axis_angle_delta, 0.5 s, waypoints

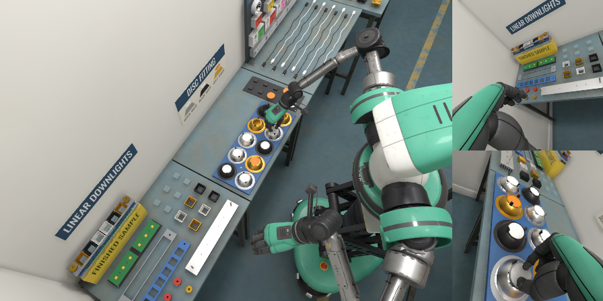R 362 -384 55, 0 -1 -100, 86 51 0, 5, tips 15 32 125, 15 60 126, 6 44 74, -10 41 66, -21 39 59. L 412 220 386, 0 0 -100, -100 0 0, 96, tips 15 12 123, 21 -106 124, 4 -106 125, -13 -107 122, -28 -104 102. Base. Camera 488 451 1318, 7 -49 -87, -100 -2 -7

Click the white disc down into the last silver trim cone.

right position: -0.1 0.0 -1.6; rotation: -0.29 0.96 0.06 0.1; gripper: 0.5; thumb: 0.0 0.1 0.0; index: -0.1 0.1 0.0; middle: 0.1 0.0 0.0; ring: 0.0 0.0 0.0; little: 0.0 0.0 0.0
left position: 0.0 0.0 0.0
base: 0.0 0.0 0.0
